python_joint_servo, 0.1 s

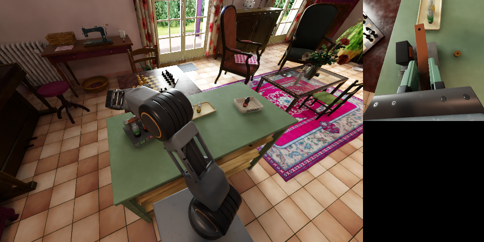R joints -25 31 87 -51 77 -64, 566 76 196, 24 -73 -64, -95 -31 -1, 23. Torso joints 424. Base. Camera 14 135 652, 63 -27 -73, -39 -92 0
arm.servo_j([-0.434, 0.536, 1.510, -0.896, 1.351, -1.114])
arm.gripper.move(0.023)
torso.move(0.424)
base.move(0.000, 0.000, 0.000)

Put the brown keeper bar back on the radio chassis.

arm.servo_j([-0.428, 0.575, 1.480, -0.894, 1.355, -1.116])
arm.gripper.move(0.000)
